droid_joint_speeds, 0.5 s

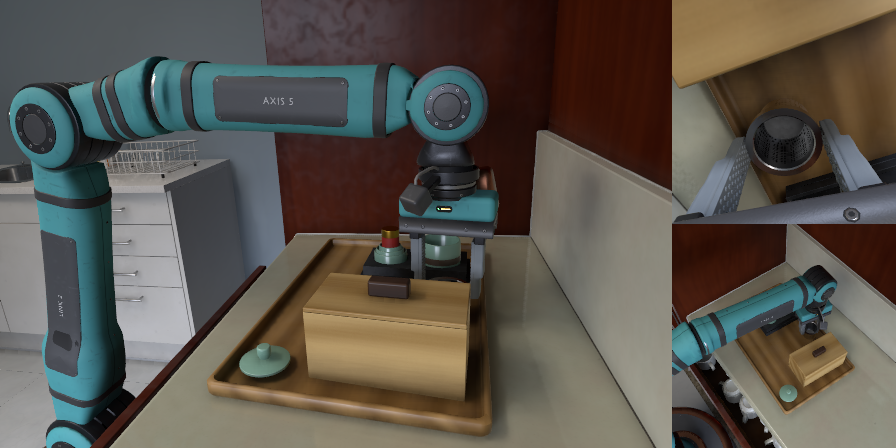R joints 1 6 88 0 86 -83, 718 -14 56, 0 0 -100, -99 15 0, 59. Camera 736 -555 311, -27 91 -30, 96 27 -6

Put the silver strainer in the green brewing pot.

[-0.08, 0.00, -0.21, 0.00, 0.21, 0.08, 0.51]
